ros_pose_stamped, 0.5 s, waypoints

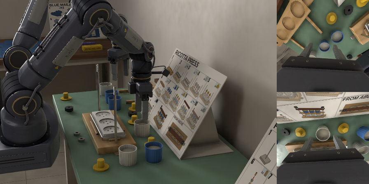R 466 -106 87, 0 0 -100, 0 -100 0, 71. L 474 232 128, 0 0 -100, -77 -64 0, 71. Base. Camera 61 -1455 645, 26 91 -32, 96 -28 0
right_pose: {position: {x: 0.4659, y: -0.1060, z: 0.0870}, orientation: {x: 1.000, y: -0.001, z: -0.001, w: 0.001}}
right_gripper: {position: 0.0710}
left_pose: {position: {x: 0.4740, y: 0.2315, z: 0.1281}, orientation: {x: -0.906, y: 0.423, z: -0.002, w: 0.000}}
left_gripper: {position: 0.0712}
base: {forward: 0.0000, left: 0.0000, turn_left: 0.000}

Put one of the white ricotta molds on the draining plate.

right_pose: {position: {x: 0.4659, y: -0.1058, z: 0.0873}, orientation: {x: 1.000, y: -0.001, z: -0.001, w: 0.000}}
left_pose: {position: {x: 0.4361, y: 0.3681, z: 0.0872}, orientation: {x: -0.906, y: 0.423, z: -0.001, w: 0.002}}
base: {forward: -0.0001, left: 0.0000, turn_left: 0.000}
